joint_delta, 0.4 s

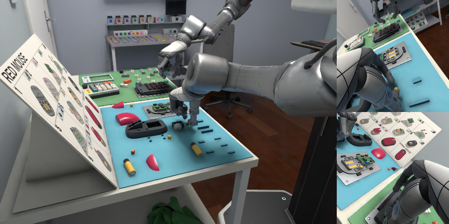R joints 17 60 -57 122 17 -35 38, 503 -204 67, 13 12 -98, 75 64 18, 21, tips 15 25 122, 17 77 124, 7 47 81, -11 43 72. L joints 33 49 -78 118 28 -35 29, 444 65 17, -6 -14 -99, -50 86 -9, 6, tips 17 -35 123, 18 -66 123, 7 -47 80, -11 -43 71. Torso joints 847. Base. Camera 495 720 363, 1 -90 -44, -100 -1 0

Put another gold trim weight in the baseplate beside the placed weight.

R500500500500500500500499t500500500i500500500m500500500r499500500 L487493501484487512493501t500500500i500500500m500500499r500500500 B500500500
